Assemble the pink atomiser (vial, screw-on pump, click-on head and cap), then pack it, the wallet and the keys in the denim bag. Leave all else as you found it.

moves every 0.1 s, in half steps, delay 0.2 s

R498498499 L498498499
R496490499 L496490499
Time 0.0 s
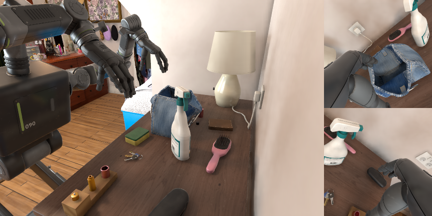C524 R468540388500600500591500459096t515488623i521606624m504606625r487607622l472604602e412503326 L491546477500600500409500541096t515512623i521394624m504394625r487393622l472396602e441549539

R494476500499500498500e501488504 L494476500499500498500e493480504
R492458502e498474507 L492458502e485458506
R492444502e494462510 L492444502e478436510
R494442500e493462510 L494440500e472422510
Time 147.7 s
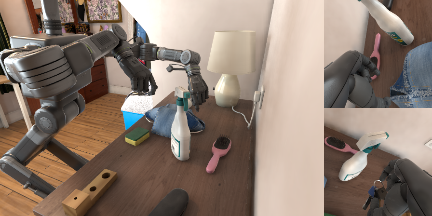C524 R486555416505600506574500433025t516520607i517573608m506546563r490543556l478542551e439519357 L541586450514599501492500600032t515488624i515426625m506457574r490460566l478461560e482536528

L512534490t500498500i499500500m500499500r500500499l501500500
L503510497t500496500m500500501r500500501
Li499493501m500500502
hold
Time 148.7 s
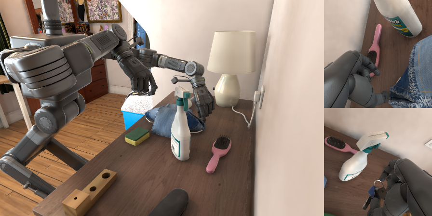C524 R486555416505600506574500433025t516520607i517573608m506546563r490543556l478542551e439519357 L546595447514599502488500599023t515480624i515427625m506457575r490460566l479461560e482540522

hold
L498496509504500501500t500506500i500494500
L500494515508500500500t500511500i500489500
L502494516508502500500t500516500i500484500
L502496516509502502500t500518500i500483500
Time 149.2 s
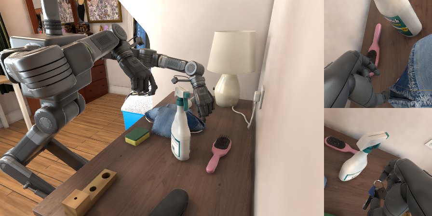C524 R486555416505600506574500433025t516520607i517573608m506546563r490543556l478542551e439519357 L546595448514599504488498599027t515482624i515424625m506457575r490460566l479461560e482539522

L500496516511500501500t500518500i500483500
L500494516510500499500t500517499i501485499
L501494518511502501500i501490498
L502496516509502502500
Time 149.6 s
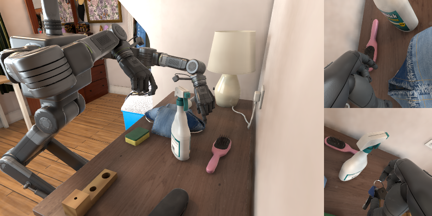C524 R486555416505600506574500433025t516520607i517573608m506546563r490543556l478542551e439519357 L547594452514598511489490599064t515507624i515399625m506457575r490460566l479461560e482537521

L500496515509500502500
L501496518508500500500
L501496518510500499500
L503496518511502501500
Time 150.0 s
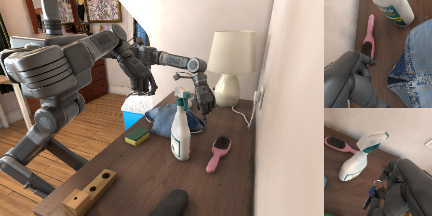C524 R486555416505600506574500433025t516520607i517573608m506546563r490543556l478542551e439519357 L547594455512598517489484598070t515512623i516397625m506457575r490460566l479461560e482536520

L502494516509502502500
L500496515509500502500
L500496516511500501500
L500496516510500499500
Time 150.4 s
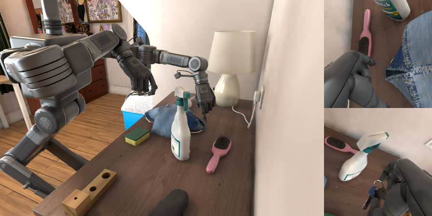C524 R486555416505600506574500433025t516520607i517573608m506546563r490543556l478542551e439519357 L548594459512596525491476597070t515512623i516397625m506457575r490460566l479461560e482534518

L501496518508502500500
L501496518509502502500
L502496516509500502500
L500496515508500500500
